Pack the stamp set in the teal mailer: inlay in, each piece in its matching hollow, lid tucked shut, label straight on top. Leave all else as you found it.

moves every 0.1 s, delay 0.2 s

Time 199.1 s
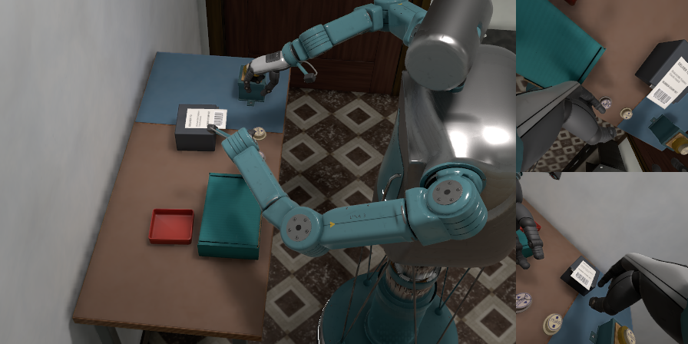C551 R498801567474597500404474503013t515527624i515567625m506544574e591770612 L496815534515522596504403522020t515478624i515429625m506456574e528779432

L508498508507486500500
L504499504504492500500
hold
L500500500
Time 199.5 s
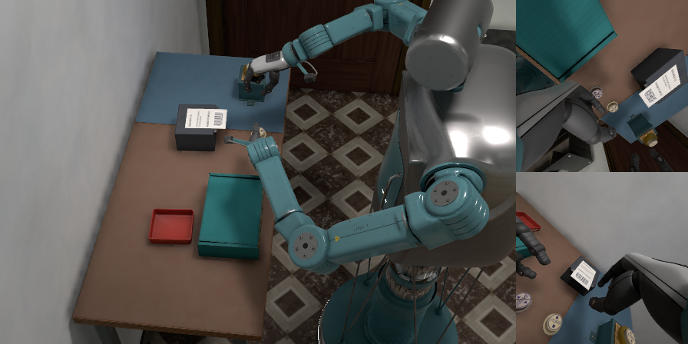C551 R498801567474597500404474503013t515527624i515567625m506544574e591770612 L498813538495510599500401510020t515477624i515429625m506456574e532785428

hold
B500499501
B501492508
B503480520
B505466534
R499501503500500500500 B507454546
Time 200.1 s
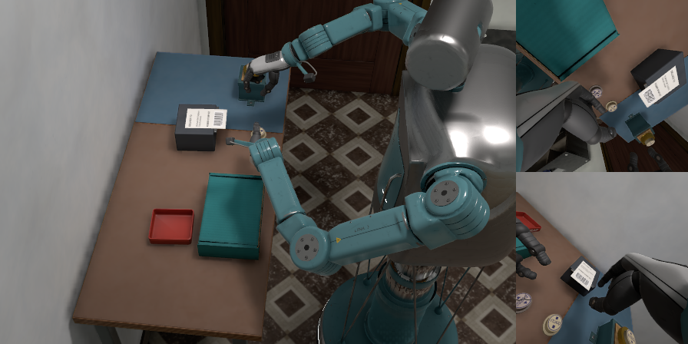C551 R497801567474597500403474502013t515527624i515567625m506544574e587770616 L498813538493510599499400510020t515478624i515429625m506456574e533785429

B509446553
B510443556
B510445555
B509450551
